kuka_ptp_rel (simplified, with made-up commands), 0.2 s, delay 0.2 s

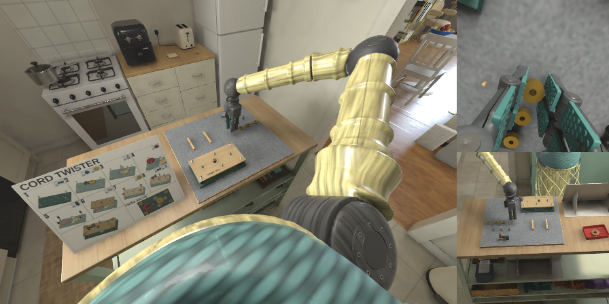R joints 122 65 38 105 -82 -65 -59, 679 -484 972, 0 1 -100, 100 1 0, 23. Torso joints 750. Base. Head -36 50. Camera 113 -47 1594, 52 -38 -76, -59 -81 0

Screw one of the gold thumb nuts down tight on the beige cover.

PTP_REL {A1 1.56, A2 -0.32, A3 0.60, A4 5.18, A5 -0.71, A6 -1.01, A7 -12.30}
GRIP(1.2)
